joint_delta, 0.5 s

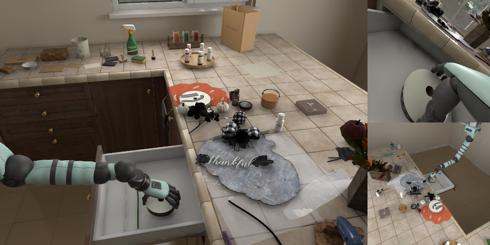R joints -79 24 61 0 -49 0, 108 614 816, 0 0 -100, 20 98 0, 96, tips 16 -15 120, 27 116 118, 5 115 121, -17 110 119, -40 104 102. Torso joints 446. Base. Camera 745 459 1672, -75 30 -59, 37 93 0

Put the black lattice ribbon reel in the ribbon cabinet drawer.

R500509448501545500500t500507502i501495502m499495501r500500500l499502498 B500500500
